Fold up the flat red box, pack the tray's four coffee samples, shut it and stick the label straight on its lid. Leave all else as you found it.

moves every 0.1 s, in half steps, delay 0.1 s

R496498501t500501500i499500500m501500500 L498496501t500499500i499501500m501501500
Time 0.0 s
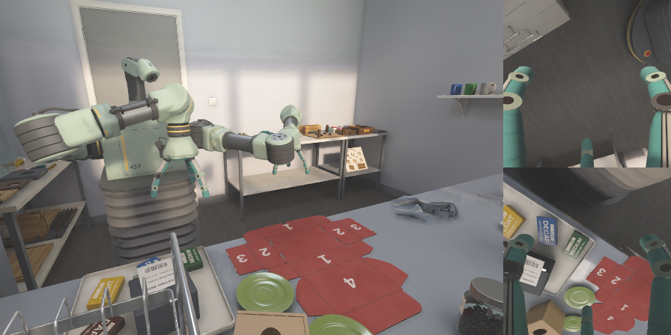C516 R452561416500600500589500545142t500418647i571541647m429541647e394517380 L544579521500600500411500455142t500582647i571459647m429459647e524542458

R496496501t500509500i492496500m508496500 L498494501t500491500i492505500m508505500
R496492501t500512500i490494500m510494500 L498490501t500488500i490506500m510506500
R498490501t500511500i491494500m509494500 L496490501t500489500i490505500m510505500
Rt500507499i491495499m509495499 Lt500492500i490505500m510505500
Rt500506500i491495500m509495500 Lt500494500i490505500m510505500
Rt500505500i491495500m509495500 Lt500495500i491506500m509506500
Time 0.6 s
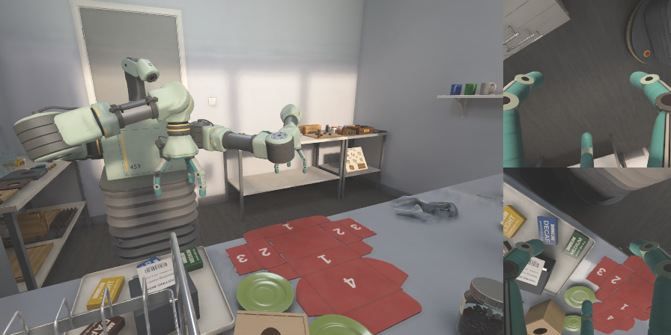C516 R452560416500600500589500545119t500432647i558534647m442534647e394517380 L544578521500600500411500455119t500568647i558466647m442466647e524541458

Rt500506500i490494500m510494500 Lt500495500i491506500m509506500
Rt500507500i490494500m510494500 Lt500493500i490506500m510506500
Rt500508500i490494500m510494500 Lt500492500i490506500m510506500
R496496501t500508500i490494500m510494500 Lt500491500i490506500m510506500
R494496502t500508500i490494500m510494500 L496494501t500492500i490506500m510506500
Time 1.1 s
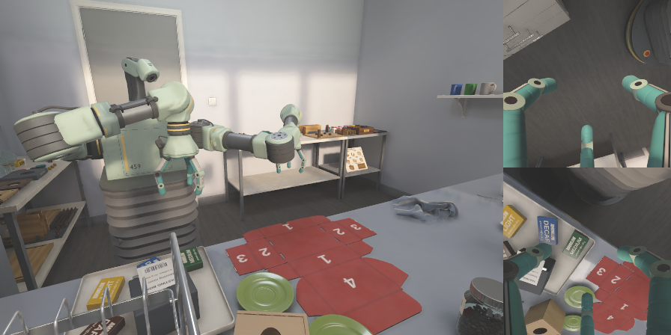C516 R452560416500600500589500545089t500442647i543525647m457525647e394517380 L544578521500600500411500455089t500558647i543475647m457475647e524541458

Rt500508500i490494500m510494500 L494494502t500492500i489506500m511506500
R494496502t500509500i494497500m506497500 Lt500491500i495503500m505503500
Rt500512500i495497500m505497500 L496496501t500489500i495503500m505503500
Rt500512500i496498500m504498500 Lt500488500i497502500m503502500
Rt500501499i498499499m502499499 Lt500497499i494503499m506503499
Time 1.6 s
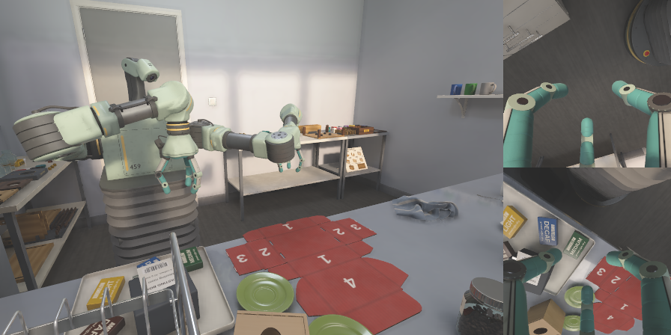C516 R452559416500600500589500545062t500457647i532518647m468518647e394516380 L543578521500600500411500455061t500543647i532482647m468482647e524540458

Rt500509497i486492495m514492495 Lt500486496i480511493m520511493
R496496501t500505500i499499500m501499500 Lt500495499i495503499m505503499
R496488501t500509498i491495497m509495497e502492499 L496488501t500486497i488507495m512507495e499494498
R496472501t500499501i506503502m494503502e502476499 L496472501t500502502i510494503m490494503e499478498
R498454501t500499501e502458499 L498452501t500504502e499458498
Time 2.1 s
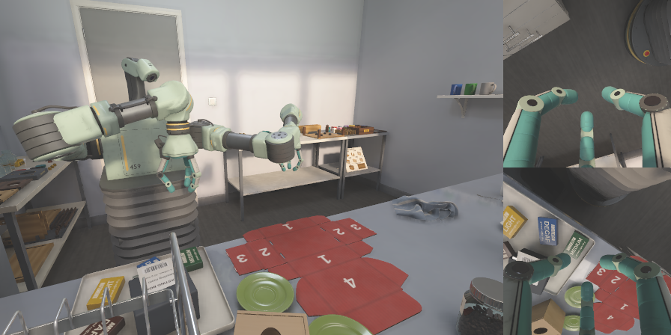C516 R452559416500600500589500545042t500468645i524514645m476514645e394516380 L543578521500600500411500455032t500529645i519489644m481489644e524540458

R496440501e501444502 L498438501e499446498
R496434501e501440504 L496432501e499440498
R496440501e501444502 L496438501e499448498
R498444501e503448501 L498442501e499450498
R498448501e502450499 L498448501e497454497
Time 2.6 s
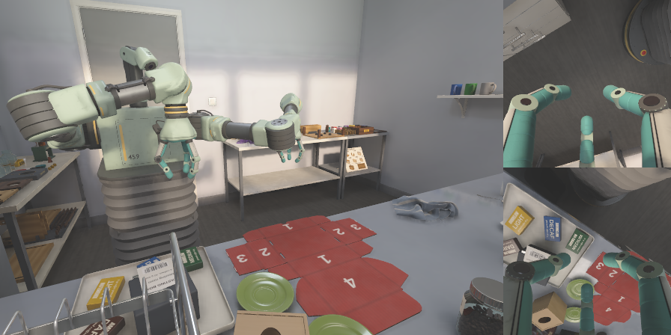C516 R452547416500600500589500545050t500467646i528516646m472516646e394505381 L543566521500600500411500455049t500533647i528484647m472484647e524528458

R498456501e502456499 L498456501e497462497
R496472501 L496472501
L496486501
hold
hold
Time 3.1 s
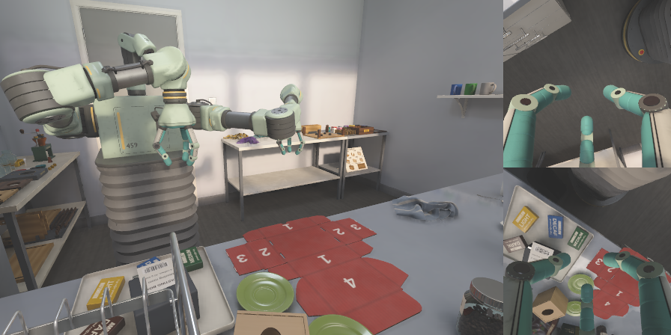C516 R452540416500600500589500545050t500467646i529516646m472516646e394497380 L543558521500600500411500455049t500533647i528484647m472484647e524521458

hold
hold
B500501500
B499505500
B498511499
B496519499
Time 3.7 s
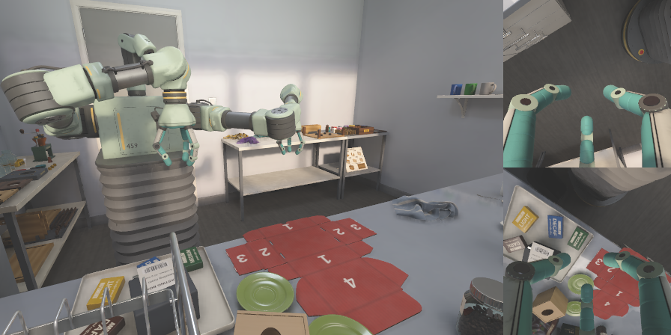C516 R452540416500600500589500545050t500467646i529516646m471516646e394497381 L543558521500600500411500455049t500533647i528484647m472484647e525520458

B495526498
B493533498
B492539497
B491544497
B490549497
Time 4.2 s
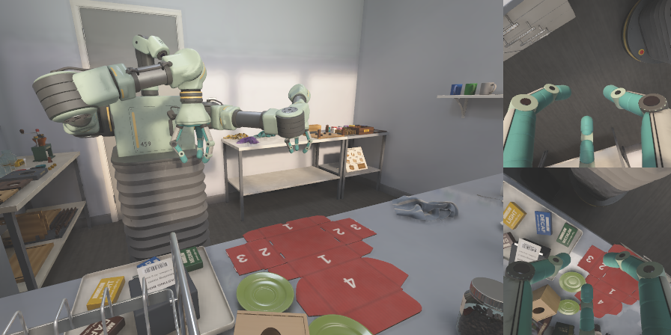C516 R463540424500600500590500544050t500467646i529516646m471516646e405497389 L555558529500600500410500456049t500533647i528484647m472484647e535520466

B489554497
B489559496
B488562496
B487565496
B487567496
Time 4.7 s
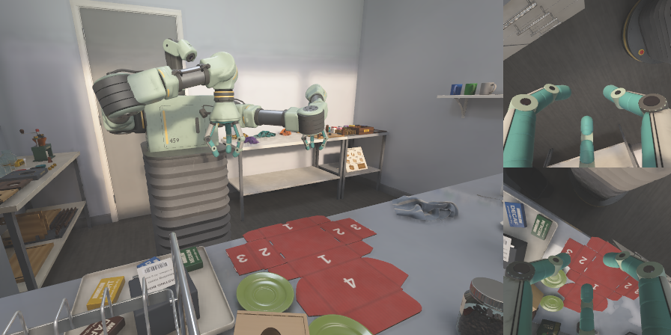C516 R484540440500600500590500543050t500467646i529516646m471516646e425497406 L577558544500600500410500457049t500533647i528484647m472484647e557520481

B487568496
B487568496
B487567496
B487566495
B487564496
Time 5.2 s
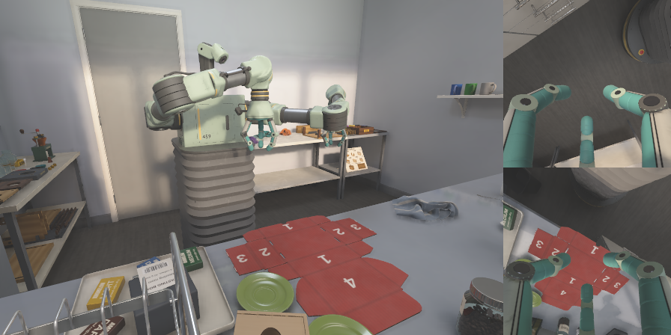C516 R511540460500600500591500542050t500467646i529516646m471516646e451497426 L605558562500600500409500458049t500533647i528484647m472484647e584520500

B488562496
B489558496
B489554496
B490549497
B491544497
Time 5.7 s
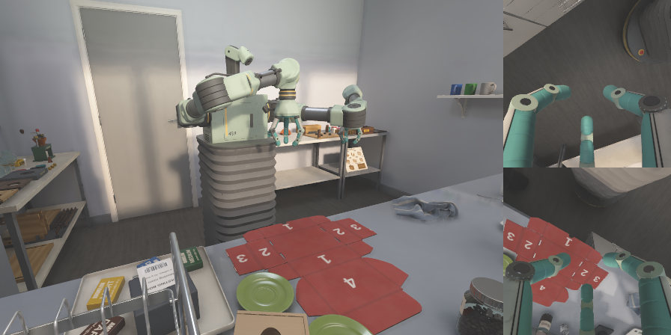C516 R535540477500600500591500541050t500467646i529516646m471516646e474497444 L631558578499600500409500459049t500533647i528484647m472484647e608520516

B493538498
B494532498
B495525499
B496518498
B498511499
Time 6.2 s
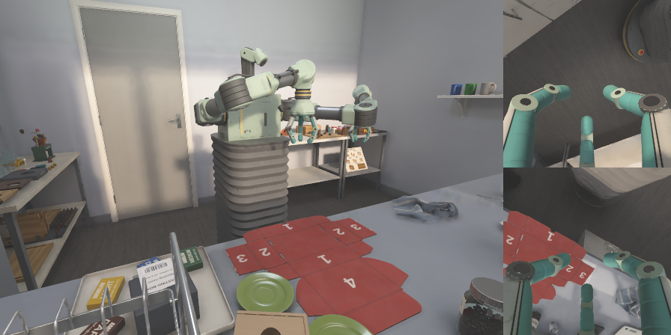C516 R549540488500600500592500540050t500467646i529516646m471516646e488497455 L646558588499600500408500460049t500533647i528484647m472484647e623520525

hold
hold
hold
hold
hold
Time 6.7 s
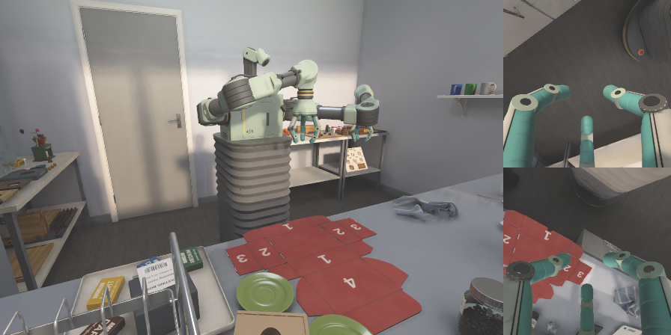C516 R551540489500600500592500540050t500467646i529516646m471516646e491497457 L648558588500600500408500460049t500533647i528484647m472484647e625520527

hold
hold
R496498501502498499500 L496496499
R497500503503494497500
R498502507507488495500
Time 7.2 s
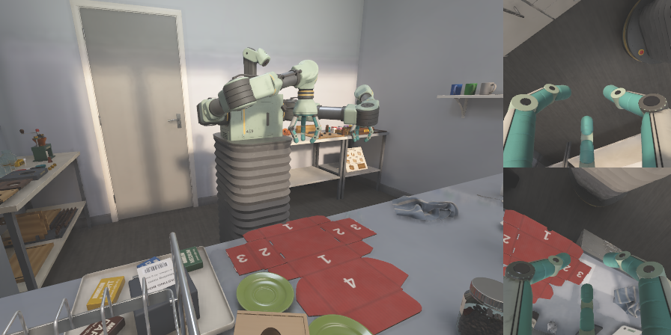C516 R551540489500600500592500540050t500467646i529516646m471516646e491497457 L648558589500600500408500460049t500533647i528484647m472484647e625520527

R500502511508482493500e494506496
R501504515510478492500e492506495
R504504518513472489500e489508493
R506504521517468488500e488516491
R507504525520464484500e488522490
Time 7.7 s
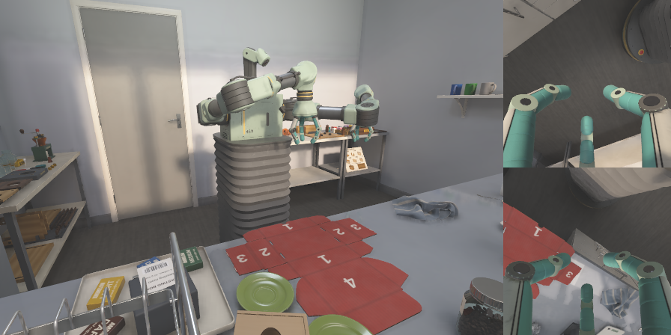C516 R552541491504600507586493551050t500467646i529516646m471516646e489499456 L648558589500600500408500460049t500533647i528484647m472484647e625520527

R506502530521460482500e485522488
R507500536523458477500e481520488
R509496542526456472500e478524487
R508492546529454468500e476530485
R509486550531454463500e476534485
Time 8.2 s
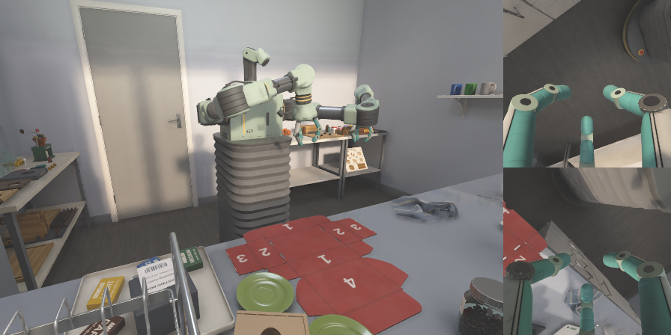C516 R555541498514596525564472571050t500467646i529516646m471516646e486503453 L648558589500600500408500460049t500533647i528484647m472484647e625520527

R509480550532454459500e471532485
R511472554534456452500e469532486
R510462552536460447500e465534485
R510452552537464442500e467540486
R511442547537468438500
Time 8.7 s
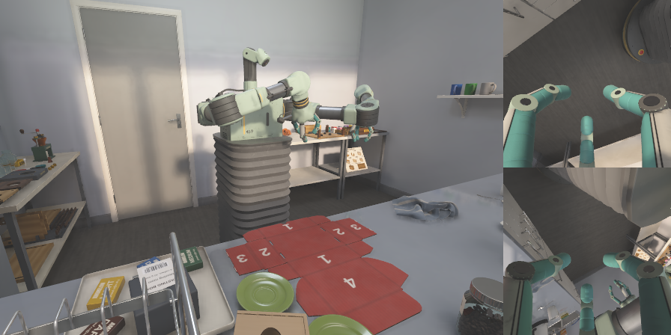C516 R558537510529579553524440576050t500467646i529516646m471516646e480509450 L648558589500600500408500460049t500533647i528484647m472484647e625520527

R512432540538474433500e466542487
R511424530539482431500e460538489
R512416517538492429500e451528488
R511408502536500428500e459544491
R512406485533510426500e459546493
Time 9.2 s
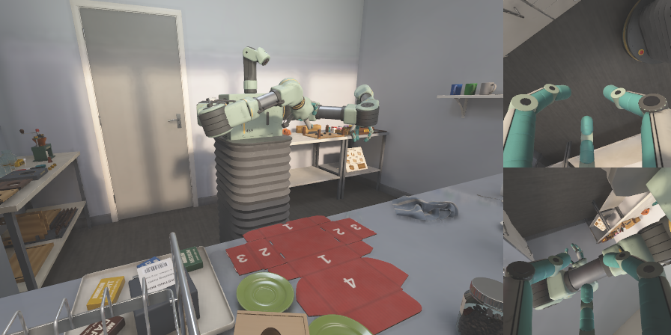C516 R562521519548542577476422557050t500467646i529516646m471516647e471517448 L648558589500600500408500460049t500533647i528484647m472484647e625520527

R512406468532520429500e456550495
R513410448531530432500e456546497
R513418429526540437500e457544498
R511432413523550445500e453548500
R508444397519558453500e456548503
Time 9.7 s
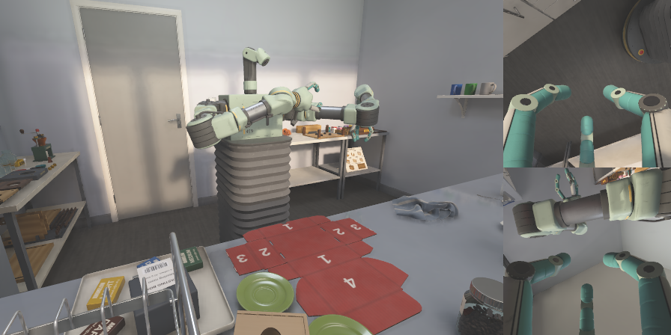C516 R566501511569494572445432548050t500467646i529516646m471516647e462525447 L648558589500600500408500460049t500533647i528484647m472484647e625520527

R504460382518564462500e453546504
R500480370513570470500
R495502362509574484500e451542507
R487522358504576494500e450538507
R480542356502576506500e448532508
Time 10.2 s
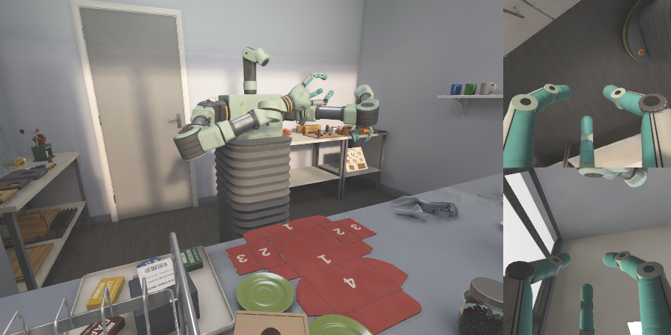C516 R568493484589466532454441566050t500467646i529516646m471516647e451534447 L648558589500600500408500460049t500533647i528484647m472484647e625520527

R470560358498574518500e448530510
R460576364498570529500e446526511
R448592372495566538500e445522511
R437604384494560547500e445518513
R427610397494554553500e445514513
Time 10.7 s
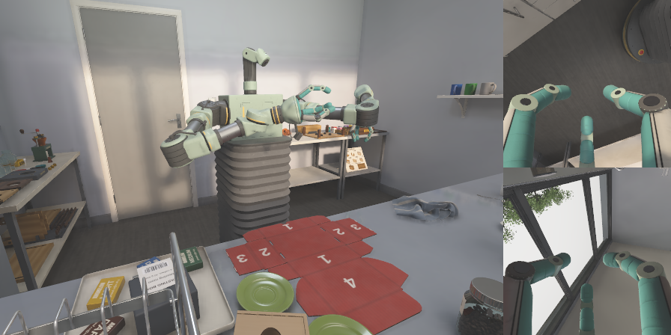C516 R561507452596479481502439579050t500467646i529516646m471516647e439540450 L648558589500600500408500460049t500533647i528484647m472484647e625520527

R419614410494548560500e445510513
R410618426493540562500e448506514
R404614441494532566500e448502514
R401610455494526566500e450500514
R399602466496520565500e454500514
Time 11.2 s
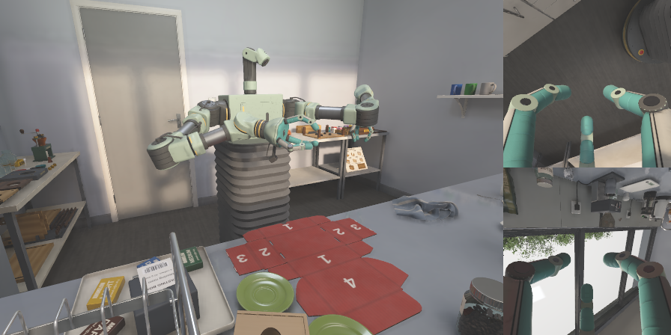C516 R543533432585517450552456573050t500467646i529516646m471516647e427543453 L648558589500600500408500460049t500533647i528484647m472484647e625520527

R398596477496514565500e460500514
R400586487497508563500e460498514
R402578495498502560500e460494514
R409568501499498556500e467498514
R415558505502496552500e472500512
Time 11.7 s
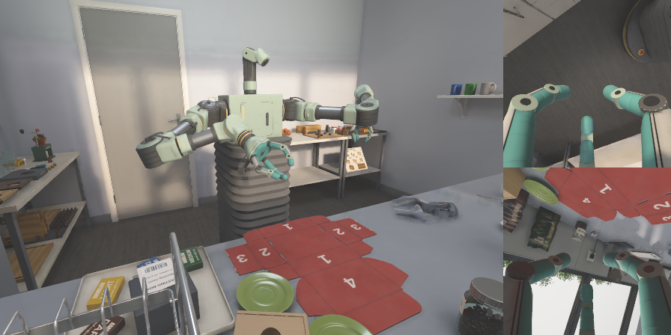C516 R521555427563551441573489568050t500467646i529516646m471516647e417542457 L648558589500600500408500460049t500533647i528484647m472484647e625520527

R422550509502496546500e476498511
R429540510502494542500e480496509
R438534512500494536500e482496509
R446526511501494532500e488500507
R457520509501494525500
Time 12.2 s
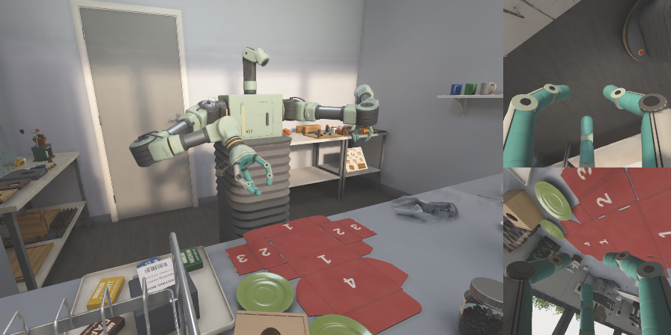C516 R504567429544570444570513571050t500467646i529516646m471516647e410542459 L648558589500600500408500460049t500533647i528484647m472484647e625520527

R465514508502496518500
R477510506500496513500
R484504504501498508500
hold
R496498501
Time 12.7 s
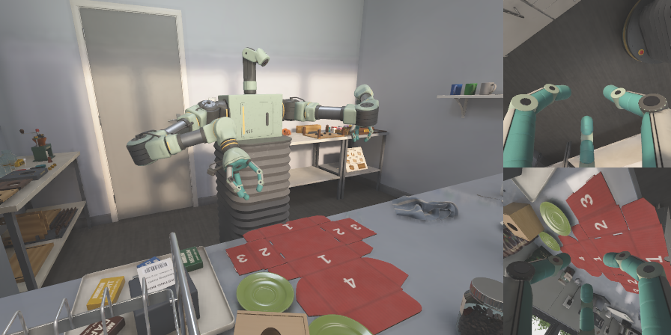C516 R497571430535576446565522573050t500467646i529516646m471516647e408541460 L648558589500600500408500460049t500533647i528484647m472484647e625520527

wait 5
L499496503
L499496504502498499500
L498492507504494501500
L497490510507492502500
L498486511509488501500
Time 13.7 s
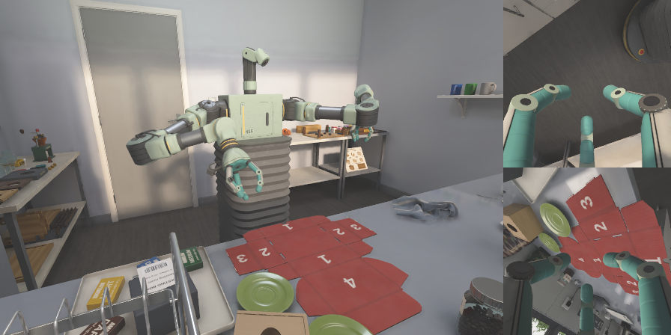C516 R497571430535577446565522573050t500467646i529516646m471516647e408541460 L648558589500600501409500459049t500533647i528484647m472484647e625521527

L497484514511486502500
L497482516515482501500
L495478517518480502500
L496476518522478501500
L496472518523474500500
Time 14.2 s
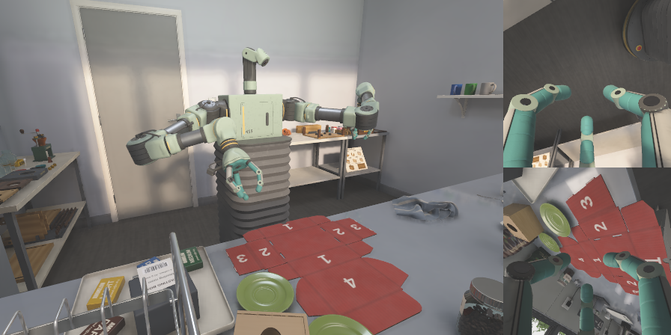C516 R497571430535577446565522573050t500467646i529516646m471516647e408541460 L648555592498599510414504449049t500533647i528484647m472484647e625524527

L496468518525472499500
L496464518528468496500
L495462517532466495500
L495460515536462493500
L496456512537460491500
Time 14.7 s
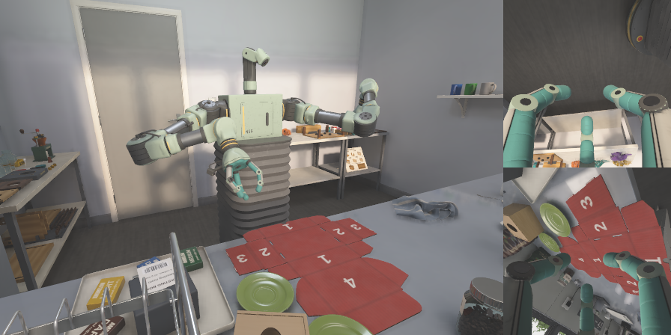C516 R497571430535577446565522573050t500467646i529516646m471516647e408541460 L647548596495596529427516434049t500533647i528484647m472484647e625532528

L495452508540460488500
L495450504543458484500
L495450498548458481500
L495448491551456475500
L495448485555458470500
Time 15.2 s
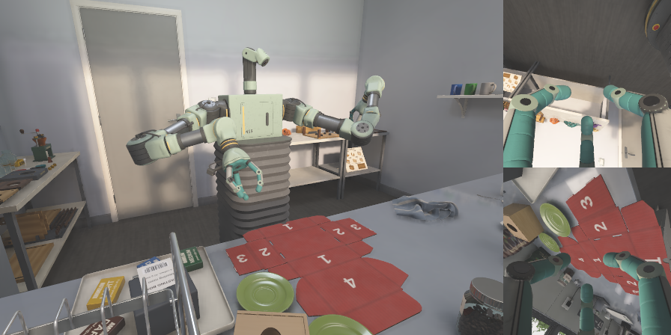C516 R497571430535577446565522573050t500467646i529516646m471516647e408541460 L646538598491583555452545424049t500533647i528484647m472484647e624542531

L494448477557458465500
L493452469562460459500
L492452460565464455500
L491456452569472456500
L490456444570484464500
